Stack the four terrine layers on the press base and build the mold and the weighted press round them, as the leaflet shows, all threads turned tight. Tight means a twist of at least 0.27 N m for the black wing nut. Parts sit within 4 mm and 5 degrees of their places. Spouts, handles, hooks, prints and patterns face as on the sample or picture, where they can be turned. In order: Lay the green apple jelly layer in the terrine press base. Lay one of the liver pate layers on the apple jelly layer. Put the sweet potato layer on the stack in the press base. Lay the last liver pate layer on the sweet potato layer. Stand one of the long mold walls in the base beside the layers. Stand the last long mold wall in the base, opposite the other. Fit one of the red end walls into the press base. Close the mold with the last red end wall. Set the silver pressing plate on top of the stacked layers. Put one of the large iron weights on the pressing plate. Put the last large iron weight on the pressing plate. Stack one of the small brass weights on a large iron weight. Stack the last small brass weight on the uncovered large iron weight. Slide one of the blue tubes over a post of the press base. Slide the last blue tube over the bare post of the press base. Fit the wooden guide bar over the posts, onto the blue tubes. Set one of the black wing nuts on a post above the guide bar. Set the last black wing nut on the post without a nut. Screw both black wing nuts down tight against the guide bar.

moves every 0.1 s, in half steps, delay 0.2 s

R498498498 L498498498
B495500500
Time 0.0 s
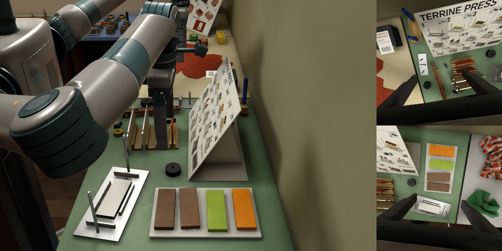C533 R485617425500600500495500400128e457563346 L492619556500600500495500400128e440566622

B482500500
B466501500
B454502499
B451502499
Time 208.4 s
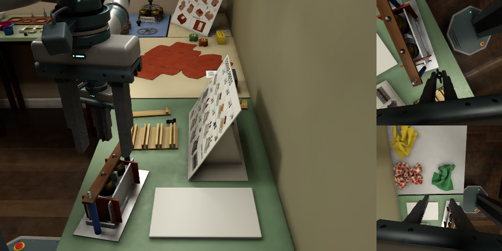C533 R468579357500600500401500517060e393522317 L433653466500600500404500530017e436566551

L510472368500472500500
L508474368500472500500
L510476366498472498500
L508474366498472498500e500496370
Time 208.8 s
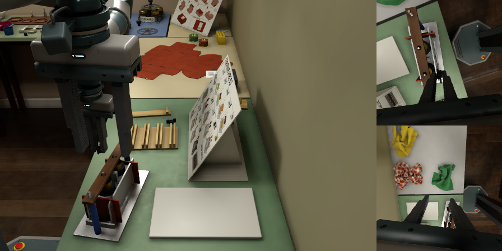C533 R468579357500600500401500517060e393522317 L435649443499600501401499513017e440567529

L508474368498472498500e494492368
L508474368498472498500
L508476368498472498500
L508478376498474498500
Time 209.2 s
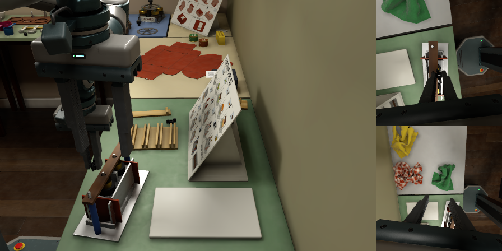C533 R468579357500600500401500517060e393522317 L437645422500600500400500499017e440566506

L505494404498480498500
L504508438498488498500
L501514472
hold
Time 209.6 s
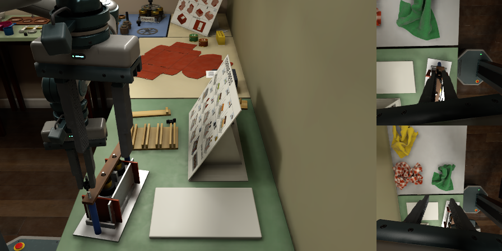C533 R468579356500600500401500517060e393522317 L438644404500600500401500486017e436566489

hold
hold
hold
hold
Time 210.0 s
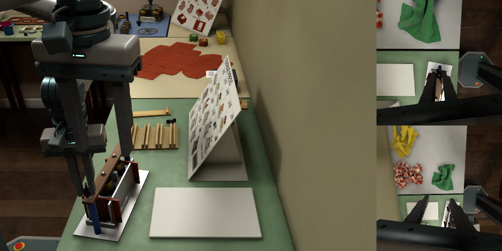C533 R468579357500600500401500517060e393522317 L438645402500600499401500485017e435567487

hold
L498498504500498500500
hold
hold
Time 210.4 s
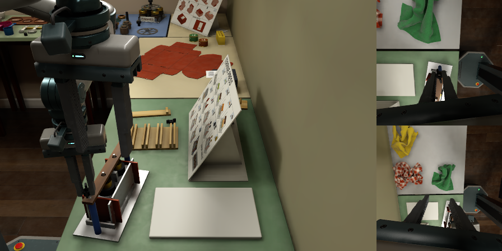C533 R468579356500600500401500517060e393522317 L438645402500600500401500485017e435567487

hold
hold
L494498514
L493498524502502500500
L493502530
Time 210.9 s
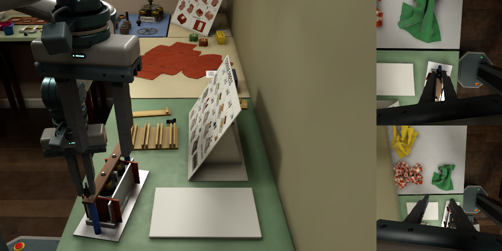C533 R468579357500600500401500517060e393522317 L438645402500600500401500484017e435567488

L493506526
L494516516
L496524508e498508502
L498520504e498506498
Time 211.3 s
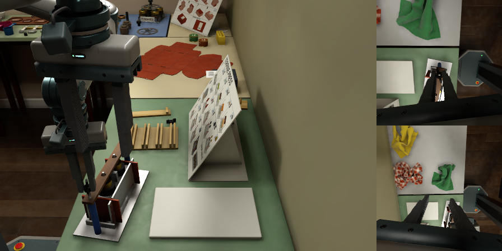C533 R468579357500600500401500517060e393522317 L438646407500600500401500485017e436568491

hold
hold
hold
hold
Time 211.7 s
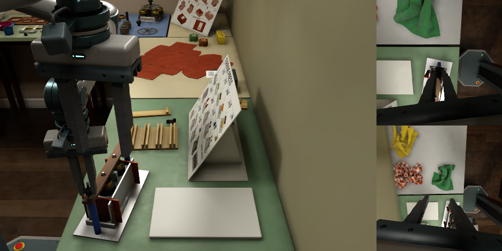C533 R468579356500600500401500517060e393522317 L438649407500600501401500485017e436569491

hold
L498504502
L498508502
L496510502
L496508502
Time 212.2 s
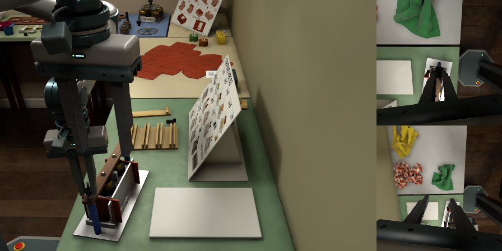C533 R468579357500600500401500517060e393522317 L438650407500600501401500485017e436569491

hold
L498502502500500500523
hold
hold
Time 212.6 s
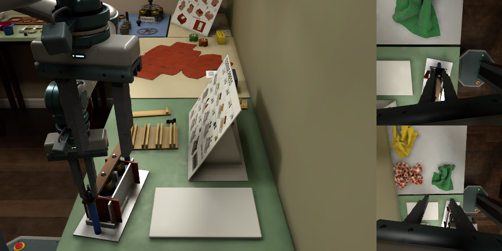C533 R468579357500600500401500517060e393522317 L438651407500600501401500485018e436570491

hold
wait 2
L498476504
L498456512
L497452546498508500500e517468545
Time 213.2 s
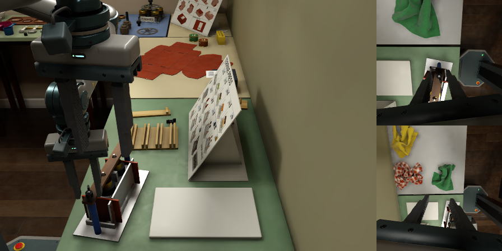C533 R468579357500600500401500517060e393522317 L438652407500600501401500485040e436570491

L497466588498516500500
L498482622500524500500
L498490638500526500500
L496494642500526502500
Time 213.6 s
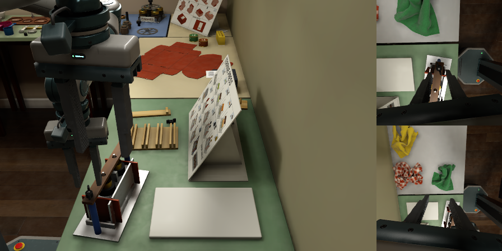C533 R468579356500600500401500517060e393521317 L437645418500600500400500493040e439565503

L496496642500526502496
L494496640502528502500e500484630
L496496640502528500500e494478628
L496496642502528500500
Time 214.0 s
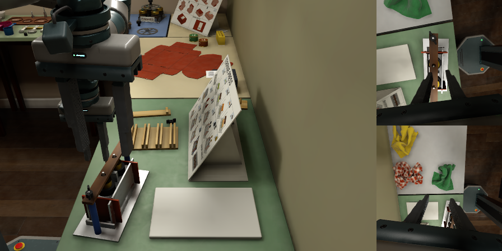C533 R468579357500600500401500517060e393521317 L437644443500600499400500509036e441564527

L498500644502526500500
L504502642500526502500
L512510640500528502500
L522518637502528502500
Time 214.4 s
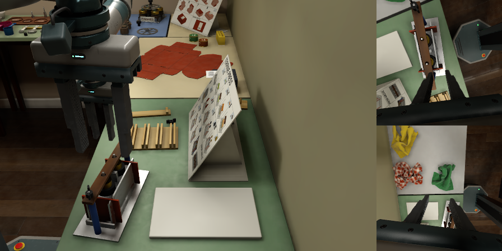C533 R468579357500600500401500517060e393521317 L438644467501600500403501525036e438560550

L532526633502528500500e455490607
L542534627502528500500
L552540620500528500500
L562548614500528500500
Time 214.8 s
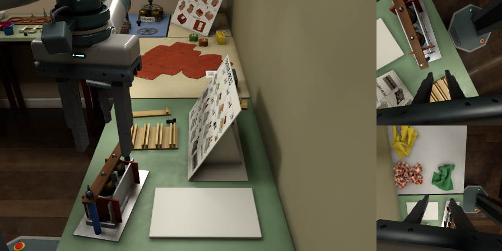C533 R468579357500600500401500517060e393521317 L442647487500600500408500539036e430559570

L565552612500528500500
L567554610500528498500
L569554608500528498500e471508539
L569554608500528498500
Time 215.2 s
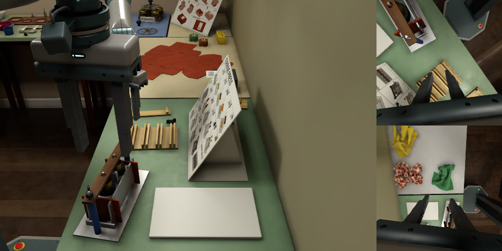C533 R468579357500600500401500517060e393521317 L454657509499600500417499555036e422560582

L569554606500528498500
L569554606500526498500
L569554606500526498500
L569554606502526498500
